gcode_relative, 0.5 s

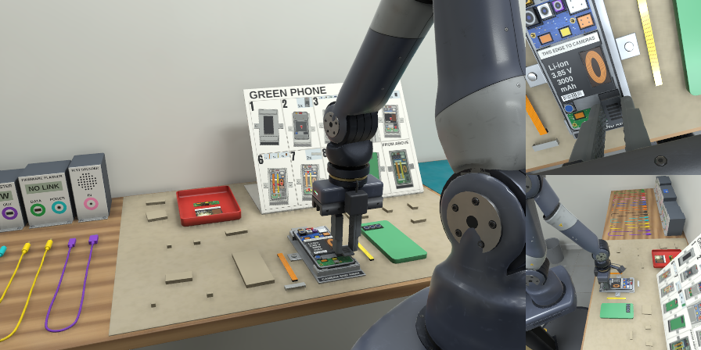R 334 -74 43, 0 0 -100, -46 -89 0, 19. Base. Camera -87 488 427, 71 -62 -34, -67 -74 -3

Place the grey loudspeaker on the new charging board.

G91 G1 X2.0 Y1.5 Z-6.2 A0.0 B0.0 C0.0 S16.6
